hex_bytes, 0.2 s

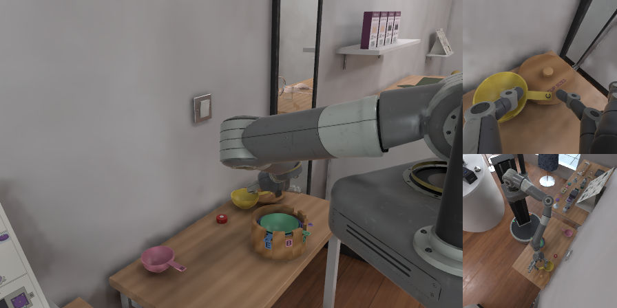R 118 610 1237, -15 66 74, 97 -3 23, 63, tips 0 -44 176, 30 125 157, 0 42 178, -30 124 157. Base. Camera 678, -1 35 94, 100 2 0

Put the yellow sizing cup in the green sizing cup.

7B67FF84580080080095E800800800800800800800800800800800800800800800
